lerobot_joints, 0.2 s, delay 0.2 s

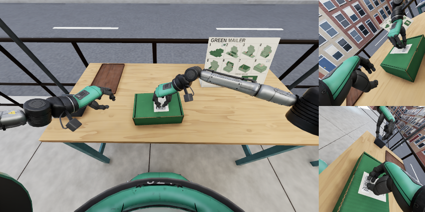R joints 71 40 -83 96 95 -49 -38, 458 -11 102, 1 6 -100, 9 99 6, 6, tips 15 36 124, 23 57 125, 6 57 125, -10 40 66, -22 39 59. L joints -3 100 -24 133 -23 -12 105, 426 224 163, 36 -23 -90, -77 48 -43, 27, tips 15 -26 125, 24 -68 125, 6 -68 125, -10 -40 66, -22 -39 60. Torso joints 289. Base. Head 0 49. Camera 113 1 555, 60 0 -80, 0 -100 0
{"right_j1.pos": 71.3, "right_j2.pos": 39.6, "right_j3.pos": -83.3, "right_j4.pos": 96.2, "right_j5.pos": 95.0, "right_j6.pos": -49.2, "right_j7.pos": -38.4, "right_grip.pos": 6, "right_thumb_x.pos": 15.4, "right_thumb_y.pos": 36.2, "right_thumb_z.pos": 124.3, "right_index_x.pos": 23.3, "right_index_y.pos": 56.7, "right_index_z.pos": 124.9, "right_middle_x.pos": 6.0, "right_middle_y.pos": 57.4, "right_middle_z.pos": 124.9, "right_ring_x.pos": -10.1, "right_ring_y.pos": 40.2, "right_ring_z.pos": 65.7, "right_little_x.pos": -21.7, "right_little_y.pos": 39.4, "right_little_z.pos": 59.4, "left_j1.pos": -3.5, "left_j2.pos": 100.4, "left_j3.pos": -23.5, "left_j4.pos": 133.0, "left_j5.pos": -22.8, "left_j6.pos": -12.0, "left_j7.pos": 104.7, "left_grip.pos": 28, "left_thumb_x.pos": 15.0, "left_thumb_y.pos": -26.0, "left_thumb_z.pos": 124.7, "left_index_x.pos": 23.9, "left_index_y.pos": -67.5, "left_index_z.pos": 125.2, "left_middle_x.pos": 6.2, "left_middle_y.pos": -67.6, "left_middle_z.pos": 125.1, "left_ring_x.pos": -10.2, "left_ring_y.pos": -40.3, "left_ring_z.pos": 65.9, "left_little_x.pos": -21.8, "left_little_y.pos": -38.9, "left_little_z.pos": 59.6, "t1.pos": 288.6, "forward.pos": 0.0, "left.pos": 0.0, "turn_left.pos": 0.0, "pan.pos": -0.1, "tilt.pos": 48.6}

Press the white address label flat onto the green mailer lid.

{"right_j1.pos": 69.3, "right_j2.pos": 41.0, "right_j3.pos": -84.1, "right_j4.pos": 98.8, "right_j5.pos": 92.7, "right_j6.pos": -47.2, "right_j7.pos": -37.3, "right_grip.pos": 7, "right_thumb_x.pos": 15.1, "right_thumb_y.pos": 35.8, "right_thumb_z.pos": 123.8, "right_index_x.pos": 23.3, "right_index_y.pos": 56.9, "right_index_z.pos": 125.0, "right_middle_x.pos": 6.0, "right_middle_y.pos": 57.6, "right_middle_z.pos": 125.0, "right_ring_x.pos": -10.2, "right_ring_y.pos": 40.1, "right_ring_z.pos": 65.7, "right_little_x.pos": -20.9, "right_little_y.pos": 39.5, "right_little_z.pos": 58.8, "left_j1.pos": -3.7, "left_j2.pos": 100.3, "left_j3.pos": -23.5, "left_j4.pos": 132.9, "left_j5.pos": -22.8, "left_j6.pos": -12.2, "left_j7.pos": 104.5, "left_grip.pos": 28, "left_thumb_x.pos": 15.0, "left_thumb_y.pos": -25.8, "left_thumb_z.pos": 124.7, "left_index_x.pos": 23.9, "left_index_y.pos": -67.6, "left_index_z.pos": 125.2, "left_middle_x.pos": 6.2, "left_middle_y.pos": -68.0, "left_middle_z.pos": 125.1, "left_ring_x.pos": -10.3, "left_ring_y.pos": -40.5, "left_ring_z.pos": 65.2, "left_little_x.pos": -21.5, "left_little_y.pos": -38.9, "left_little_z.pos": 59.7, "t1.pos": 288.7, "forward.pos": -0.1, "left.pos": 0.0, "turn_left.pos": 0.0, "pan.pos": -0.2, "tilt.pos": 48.6}
